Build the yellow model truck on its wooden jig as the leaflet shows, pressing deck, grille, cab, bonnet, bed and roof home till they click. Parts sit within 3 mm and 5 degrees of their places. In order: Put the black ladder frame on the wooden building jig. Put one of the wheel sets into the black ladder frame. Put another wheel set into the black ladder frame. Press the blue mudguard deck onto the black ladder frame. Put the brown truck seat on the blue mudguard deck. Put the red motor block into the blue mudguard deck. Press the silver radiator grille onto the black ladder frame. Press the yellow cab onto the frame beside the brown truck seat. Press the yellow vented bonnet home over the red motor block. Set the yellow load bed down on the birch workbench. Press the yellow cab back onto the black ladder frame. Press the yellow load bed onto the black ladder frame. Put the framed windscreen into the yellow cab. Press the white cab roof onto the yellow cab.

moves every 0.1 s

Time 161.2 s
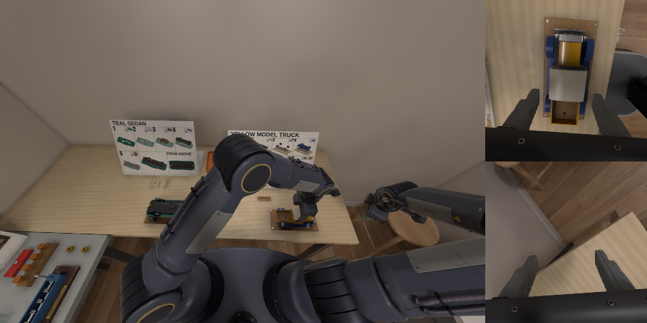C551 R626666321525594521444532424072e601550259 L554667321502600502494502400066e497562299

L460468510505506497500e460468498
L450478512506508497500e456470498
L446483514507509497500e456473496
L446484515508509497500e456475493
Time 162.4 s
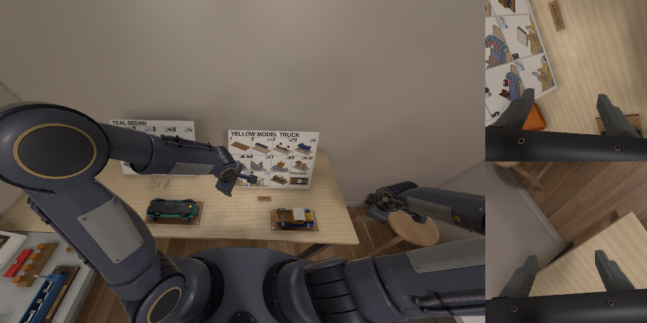C551 R627665321525594521444532424072e601550259 L486647340510596527458528414079e440536287

L441493514503508507500
L441493513503508508500
L442494513503508507500
L447494512503507506500
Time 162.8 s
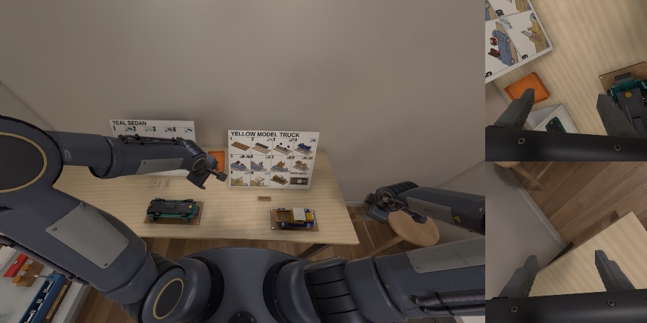C551 R627665321525594521444532424072e601550259 L461644346504595530445528421079e428536280

L457495510502505506500
L472496506501504504500
L486498503501502502500
L495499500
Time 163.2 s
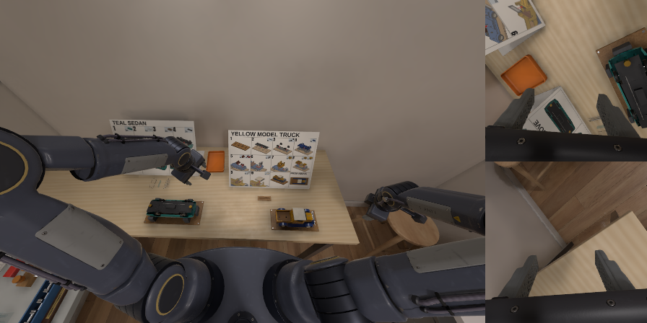C551 R627665321525594521444532424072e602550259 L451643349501595532440526424079e424536277

hold
hold
L499499499
hold
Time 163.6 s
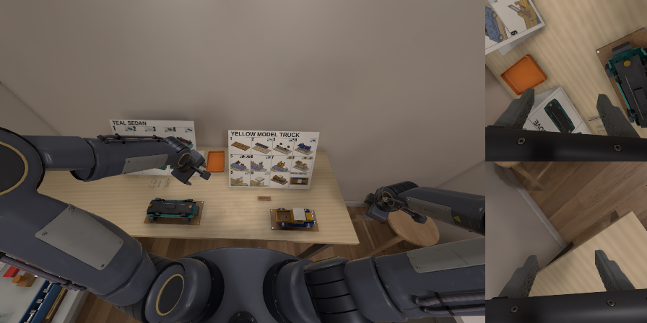C551 R627665321525594521444532424072e602550259 L451643349501595532440526424079e424536277

hold
hold
hold
hold
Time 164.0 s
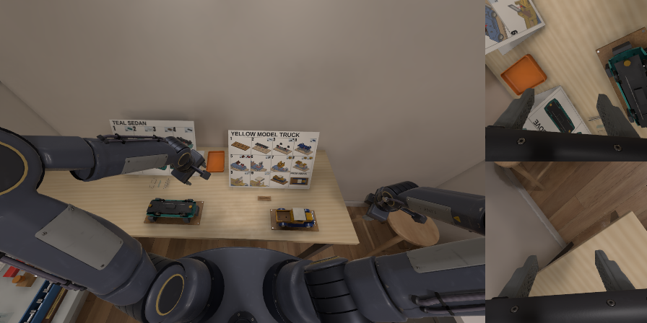C551 R627665321525594521444532424072e602550259 L451643349501595532440526424079e424536277

done
